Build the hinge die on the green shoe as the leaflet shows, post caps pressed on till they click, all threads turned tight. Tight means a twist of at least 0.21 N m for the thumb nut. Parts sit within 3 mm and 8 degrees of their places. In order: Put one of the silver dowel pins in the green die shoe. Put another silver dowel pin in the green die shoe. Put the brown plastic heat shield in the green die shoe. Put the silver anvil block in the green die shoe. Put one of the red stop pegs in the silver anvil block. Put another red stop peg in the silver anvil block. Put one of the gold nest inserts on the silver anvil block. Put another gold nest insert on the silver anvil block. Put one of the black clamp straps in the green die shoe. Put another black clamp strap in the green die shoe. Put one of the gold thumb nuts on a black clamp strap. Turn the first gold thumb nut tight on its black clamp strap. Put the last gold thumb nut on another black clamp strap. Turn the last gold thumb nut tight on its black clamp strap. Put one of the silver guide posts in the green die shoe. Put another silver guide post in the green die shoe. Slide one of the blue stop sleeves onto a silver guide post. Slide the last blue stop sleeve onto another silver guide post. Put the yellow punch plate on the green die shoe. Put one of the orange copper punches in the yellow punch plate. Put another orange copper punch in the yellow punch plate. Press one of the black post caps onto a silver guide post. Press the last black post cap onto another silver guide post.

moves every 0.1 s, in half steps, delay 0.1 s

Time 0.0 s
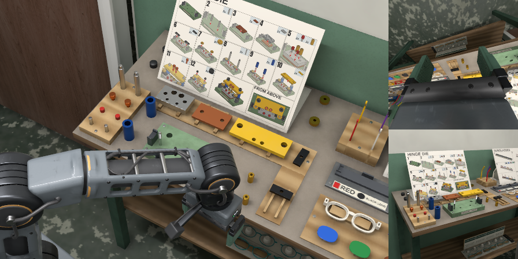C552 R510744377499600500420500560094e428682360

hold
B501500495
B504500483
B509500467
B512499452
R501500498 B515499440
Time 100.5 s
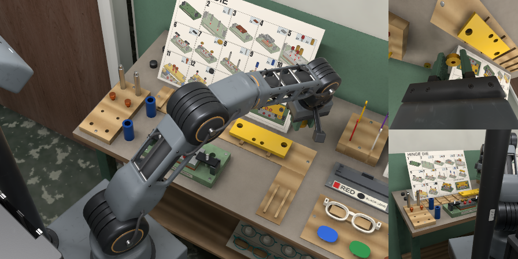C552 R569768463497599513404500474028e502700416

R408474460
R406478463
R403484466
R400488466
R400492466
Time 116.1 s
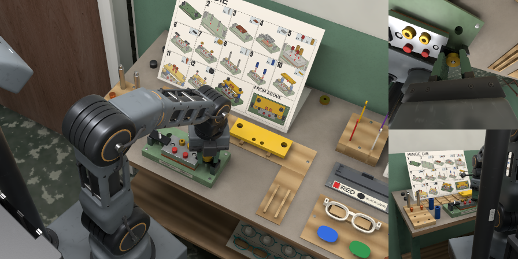C552 R510775441499600499600501495027e460681390

R500502500501564498500
R500502500500522500500
hold
hold
R500502500500500500510
R500502500500500500509
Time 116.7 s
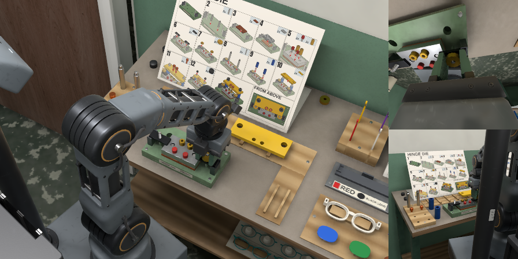C552 R510775441499600499586500448027e460681390

hold
hold
R500498500500476500500
R500498500501434498500
R500500500501404498500
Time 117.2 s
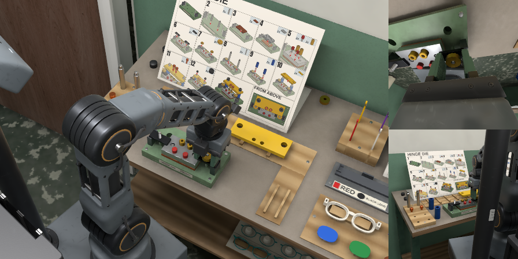C552 R510776441499600499589500454036e460681390

R500500500500396500500
R500500500500398500500
R500500500500396500500
R500500500500396500500
R500500500500396500500
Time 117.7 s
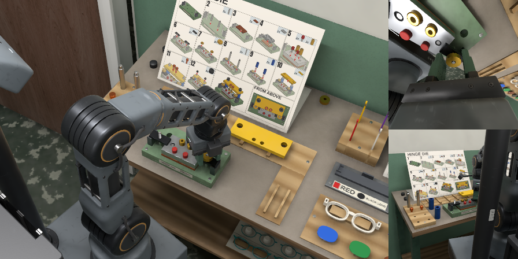C552 R510776441500600500589500545036e459681390

R500500500502396501500
R500500500502398501500
R500500500500398500500
R500500500500396500500
R500500500500396500500
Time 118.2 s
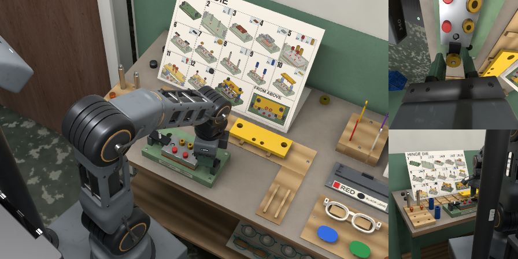C552 R510776441499600500512500599036e459681390

R500500500500396500500
R500500500500396500500
R500500500500396500500
R500500500500396500500
R500500500500398500500
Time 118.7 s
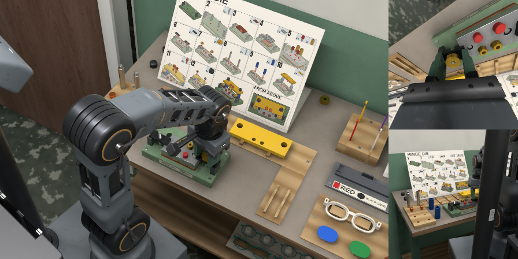C552 R510776442499600499424500565036e460681390

R500500500502396501500
R500500500502396501500
R500500500501396498500
R500500500501398498500
R500500500500396500500
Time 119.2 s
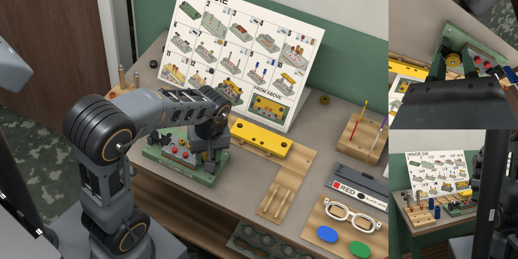C552 R510776442499600499404499473036e460681390

R503500500500396500500
R500500500500398500500
R500500500500398500500
R500500500500396500500
R500500500502396501500
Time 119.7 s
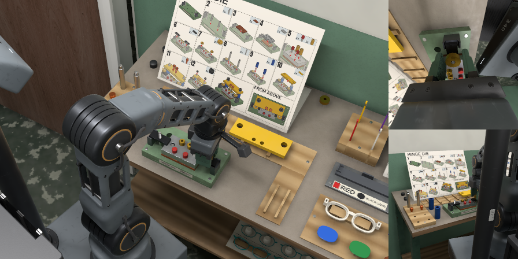C552 R510776442499600499469499405036e460681390

R500500500502420501500
R500500500500462500500
hold
hold
R500500500500500500464
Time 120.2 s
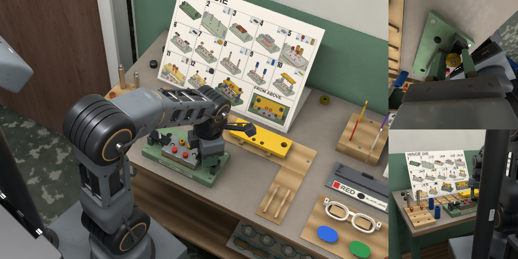C552 R510776442499600499524499403036e460681390

hold
hold
hold
hold
hold
hold
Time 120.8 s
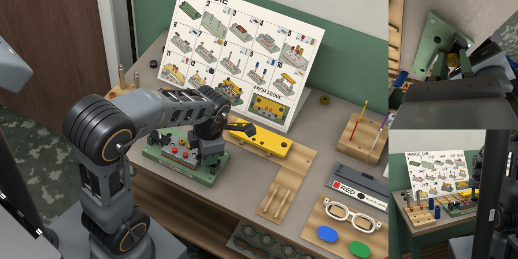C552 R510776441499600499525499403027e460681390

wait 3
R500498500501544498500
R500500500501588498500
R500500500500602500500
R500500500500602500500
R500500500498604499500
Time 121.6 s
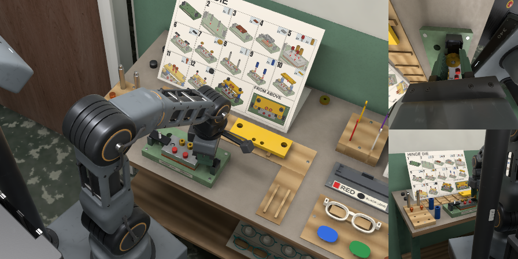C552 R510776442499600499464499407027e460681390

R500500500498604499500
R501500498498602499500
R501500498498604499500
R501500498498604499500
R498500499498604499500
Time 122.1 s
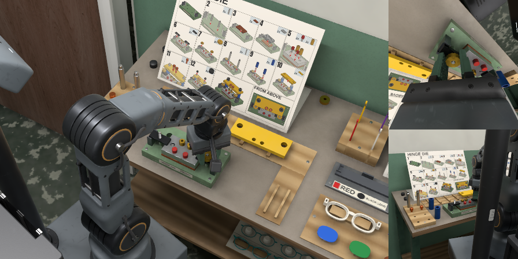C552 R510776442499600499402499478027e460681390

R498500499498604499500
R498500499498604499500
R498500499497604500500
R498500499497604500500
R498500499498602499500
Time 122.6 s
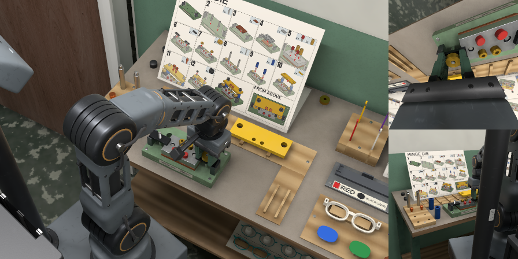C552 R510776442499600499428500569027e460681390

R498500499498602499500
R498500499497604500500
R498500499497604500500
R498500499497604500500
R497500500497604500500
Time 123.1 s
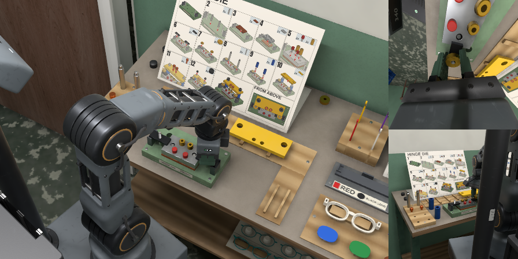C552 R510776442499600499517501599027e460681390

R497500500497604500500
R497500500497602500500
R497500500497604500500
R499500502497604500500
R499500502499602502500
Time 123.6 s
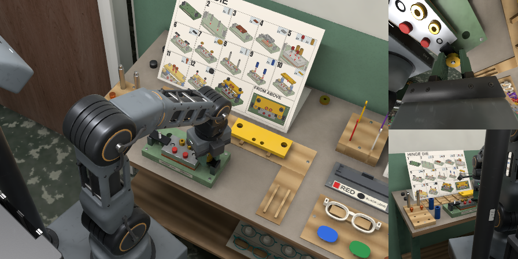C552 R510776441499600499592501540027e460681390

R499500502500604500500
R499500502500604500500
R499500502500596500500
R499500502500558500500
R499500502500522500500
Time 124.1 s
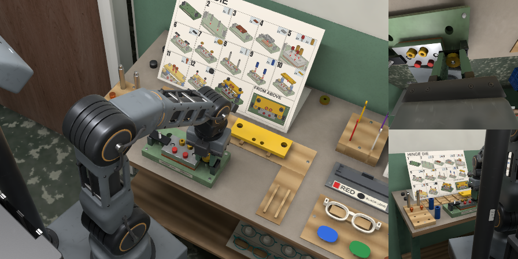C552 R510776441499600500588500453027e460681390

hold
hold
R500500500500498500510
R500500500500498500509
hold
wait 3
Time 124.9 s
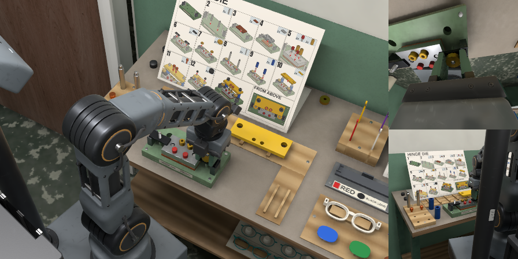C552 R510776441499600500586500449027e460681390

hold
hold
R500500500500494500500
R500500500500456500500
R500500500500418500500
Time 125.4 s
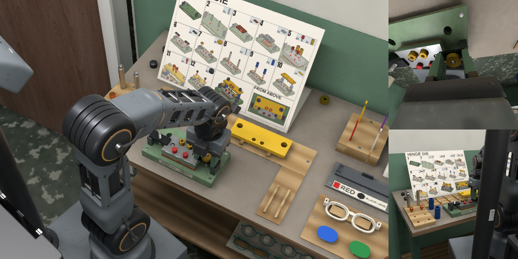C552 R510776441499600500589500455036e460681390

R502500501500400500500
R502500501500396500500
R500500500500396500500
R500498500500396500500
R500498500500398500500
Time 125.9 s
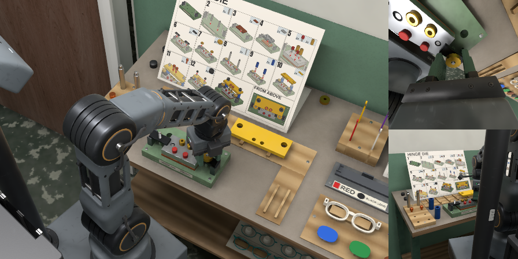C552 R510776441499600499589501546036e460681390

R500500500502398501500
R500500500502396501500
R500500500500396500500
R500500500501396498500
R500500500500396500500
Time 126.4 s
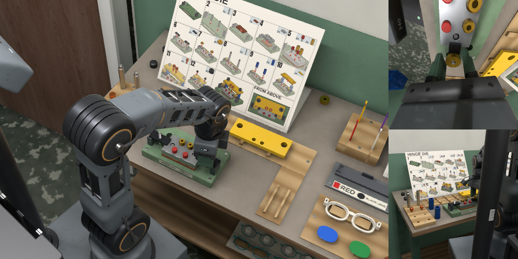C552 R510776442500600499512501599036e460681390

R500500500500398500500
R500500500500396500500
R500500500500396500500
R500500500500396500500
R500500500502396501500
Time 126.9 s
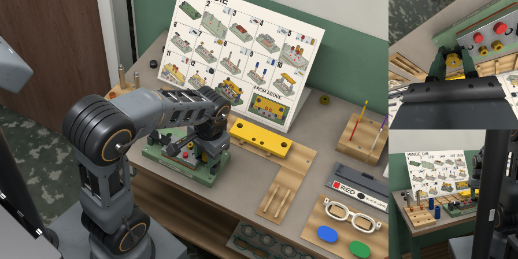C552 R510776442500600499424500565036e460681390

R500500500502396501500
R500500500500396500500
R500500500500396500500
R500500500500398500500
R500500500501398498500
